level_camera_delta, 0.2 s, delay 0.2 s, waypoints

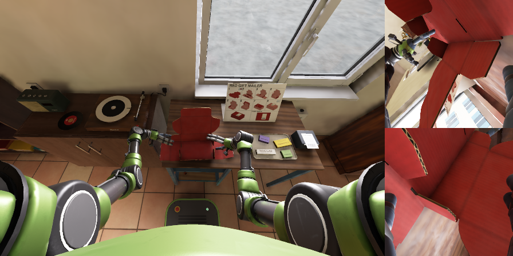R 146 866 424, -78 53 33, -49 -85 20, 126, tips 0 -74 146, 12 74 147, -12 74 147. L -152 874 458, 93 36 -8, -20 67 72, 126, tips 0 75 146, 12 -74 147, -12 -74 147. Base. Head 0 58. Camera 946, 0 85 53, 100 0 0

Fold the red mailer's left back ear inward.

R499513497502499505500t500471481i500500500m500500500 L538483456499499501500t500500500i500500500m500500500 B500499500 E497501
